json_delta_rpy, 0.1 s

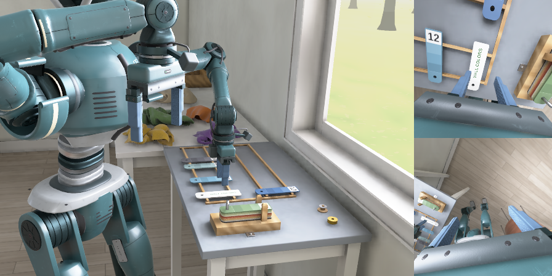R 376 -179 412, 0 0 -100, 0 -100 0, 110. L 233 338 78, 0 0 -100, 70 -72 0, 52. Base. Camera 869 -810 668, -49 81 -33, 85 53 3

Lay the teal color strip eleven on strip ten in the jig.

{"left": {"position": {"x": -17.5, "y": 15.6, "z": -2.5}}}
